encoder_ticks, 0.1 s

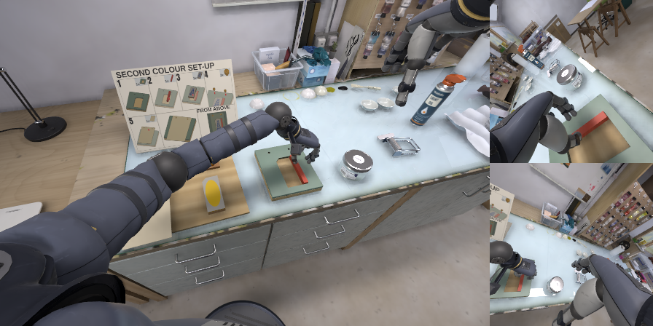R joints 107 41 -73 105 -104 97 -119, 537 -150 422, 0 0 -100, 100 0 0, 96, tips 15 -12 123, 21 106 124, 4 106 125, -13 107 122, -28 104 102. L joints 57 10 -58 68 60 -61 -20, 617 -48 80, 4 0 -100, -45 89 -2, 30, tips 15 -25 124, 24 -70 126, 7 -69 125, -10 -41 66, -21 -39 59. Torso joints 833. Base. Camera 124 20 619, 61 16 -77, 26 -97 0
3260,2514,1213,3247,864,3148,698,96,15,-12,123,21,106,124,4,106,125,-13,107,122,-28,104,102,2694,2158,1389,2824,2732,1350,1825,30,15,-25,124,24,-70,126,7,-69,125,-10,-41,66,-21,-39,59,833,0,0,2048

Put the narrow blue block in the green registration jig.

3260,2514,1213,3247,864,3148,698,96,15,-12,123,21,106,124,4,106,125,-13,107,122,-28,104,102,2708,2164,1376,2830,2745,1349,1835,30,15,-24,124,24,-69,126,6,-69,125,-10,-41,66,-21,-39,59,833,0,0,2048
